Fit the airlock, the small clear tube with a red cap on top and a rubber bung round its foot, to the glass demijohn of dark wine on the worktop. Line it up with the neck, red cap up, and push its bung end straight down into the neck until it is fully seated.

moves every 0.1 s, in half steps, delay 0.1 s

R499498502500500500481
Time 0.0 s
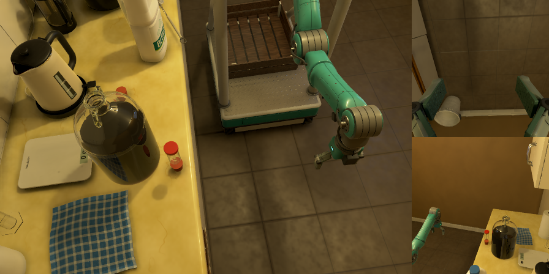C560 R581719354500600500599500512096

R495496502498504499500
R489494502492510499500
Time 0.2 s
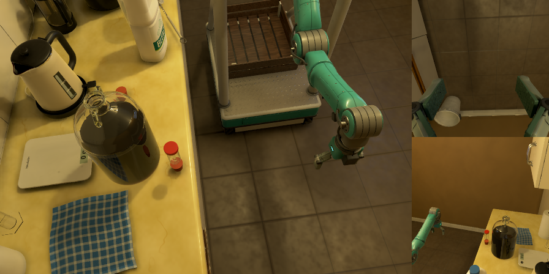C560 R581719354500600500599500511096

R473490502487518499500
R458486503483526500500
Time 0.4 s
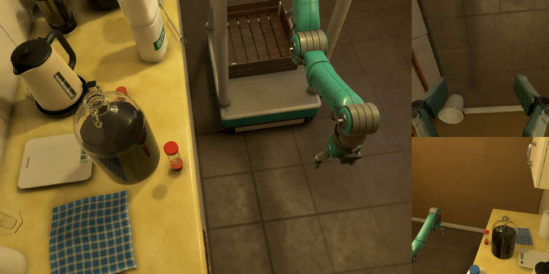C560 R579719354500600496600500506085

R442480501480530501500
R428476504480530503500
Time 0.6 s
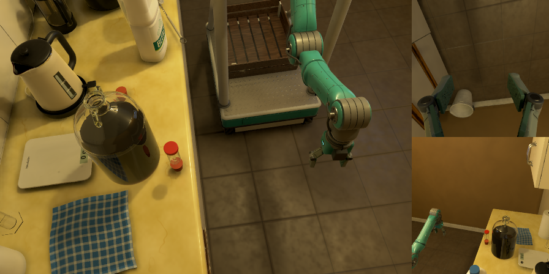C560 R573717354500599489600500495077

R419474505480530503500
R414474505479530505500
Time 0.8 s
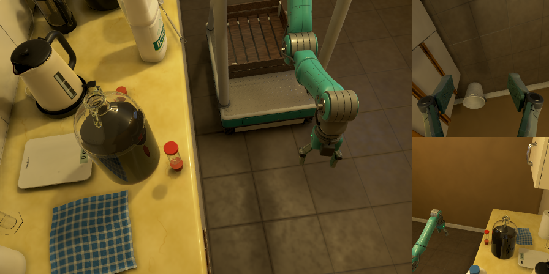C560 R565715354497598482599500484077

R412472505480530507500
R412472505480530507500
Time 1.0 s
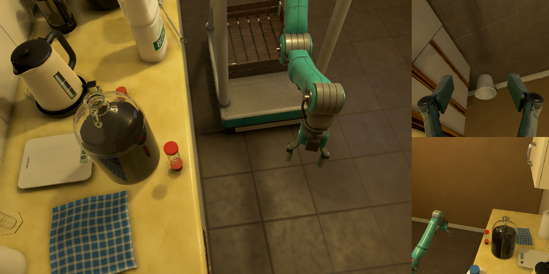C560 R555712354493596474596500472077

R412472505480530507500
R412474505481530510500
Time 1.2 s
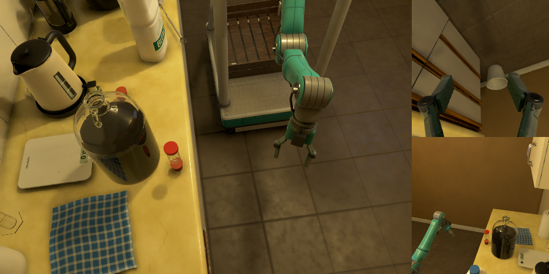C560 R545709354487594468592500461077

R412472505482530512500
R412472505482530512500
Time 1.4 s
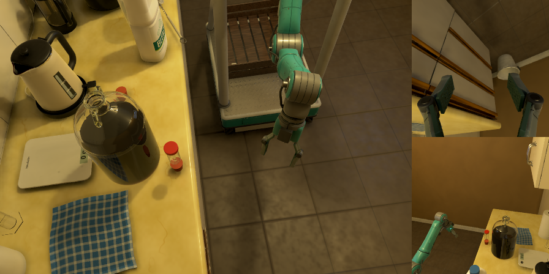C560 R535706355480591464587500451077

R414472505482530512500
R412472506484530513500
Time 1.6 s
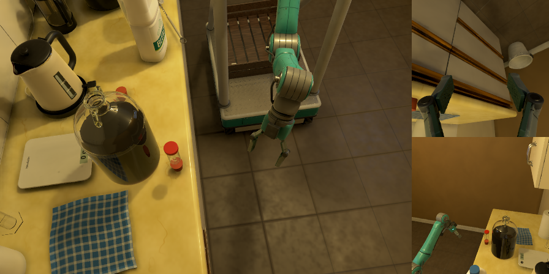C560 R526703355471587461581500441077

R414472507485530516500
R412472506485530516500
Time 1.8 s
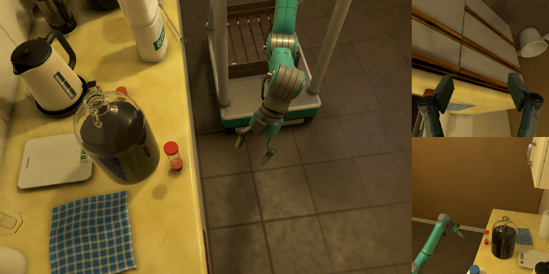C560 R516700355463583459573500432077

R414472507485530516500
R414470507486532518500
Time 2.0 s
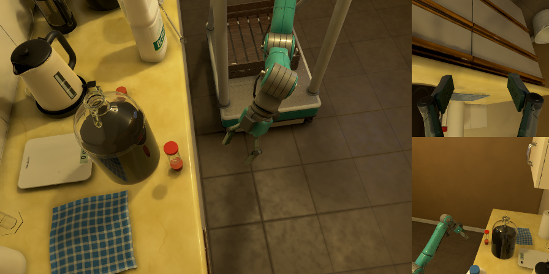C560 R506698356453579460565500424077

R421472506489532517500
R429476507492530514500
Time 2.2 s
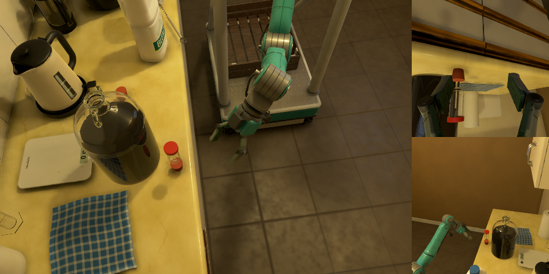C560 R496695357443574463555500417077

R442480505493526512500
R455484506496524509500
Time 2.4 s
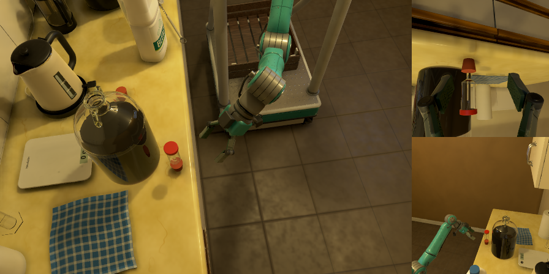C560 R488692357436570467546500411077

R468486505498518506500
R480490503499512504500
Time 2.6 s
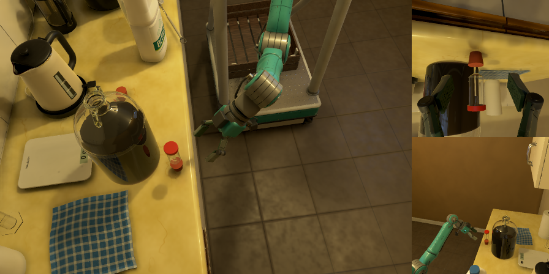C560 R484691357432567472538500407077

R490494505499508502500
R497496503500504500500
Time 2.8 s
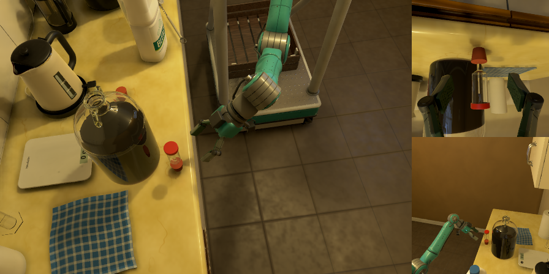C560 R482691357430567475534500406077

hold
hold
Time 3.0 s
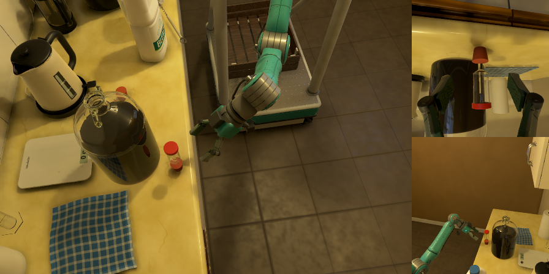C560 R482691358430567475533500406077

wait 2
R501496503
R503494503
hold
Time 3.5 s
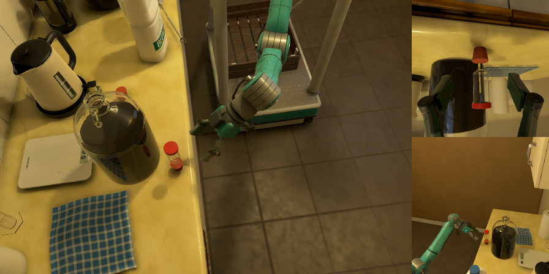C560 R482690358430567475533500406077

hold
R499498502
R491500501
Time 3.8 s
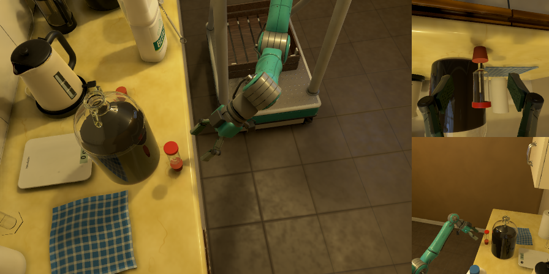C560 R482690358430567475533500406077

R482504497
R469510490
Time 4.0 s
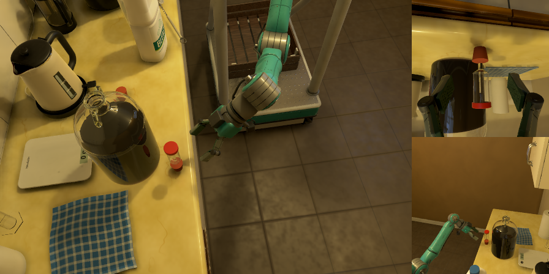C560 R481690358430567475533500406077

R456514485
R446514483
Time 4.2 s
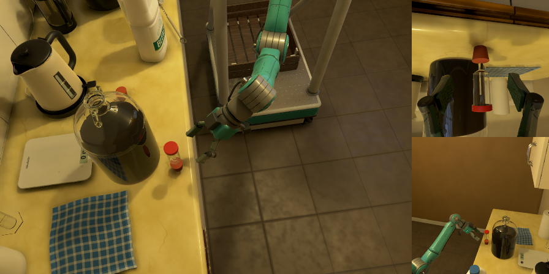C560 R478692356430567475533500406077

R445512483
R452506486
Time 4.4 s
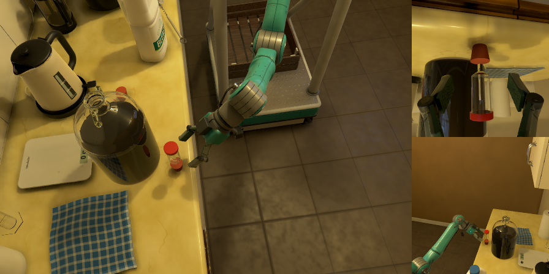C560 R472694354430567476533500406077

R461502489500500500460
R475498492500500500460
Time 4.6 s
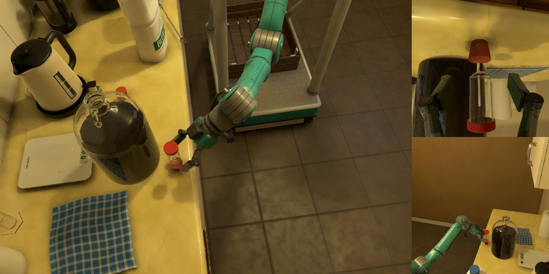C560 R466695352430567476533500406077

R486498497498498499460
R494496500498498499460
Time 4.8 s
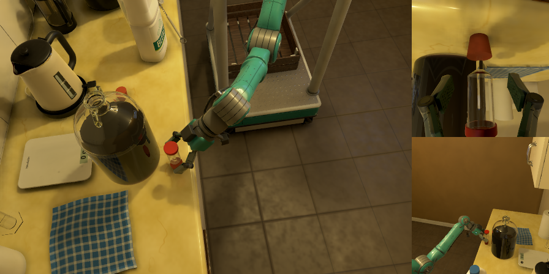C560 R463695351430567476533501406076

R497496501499500502460
R501496503499500502460
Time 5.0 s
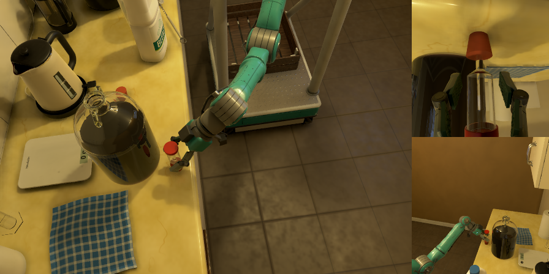C560 R462695351430567475534500406037

R501498503500500500463
hold
